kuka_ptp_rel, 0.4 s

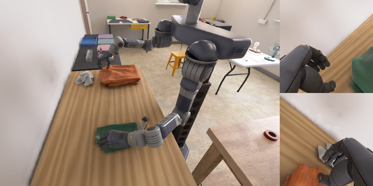R joints 82 65 -83 105 52 -63 22, 500 -353 983, 9 0 -100, 100 -1 9, 30, tips 15 25 124, 21 69 125, 4 69 125, -12 70 122, -27 71 109. L joints 32 5 5 102 54 -69 -58, 493 297 915, 45 -17 -88, -83 29 -48, 35, tips 15 -22 124, 21 -72 125, 4 -73 126, -13 -73 122, -28 -75 110. Torso joints 617. Base. Camera 448 661 1507, -19 -76 -62, -98 22 4

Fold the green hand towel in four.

R: GRIP(29.8)
L: PTP_REL {A1 -7.81, A2 -0.92, A3 -6.04, A4 5.56, A5 -25.44, A6 7.98, A7 28.52}
L: GRIP(36.1)
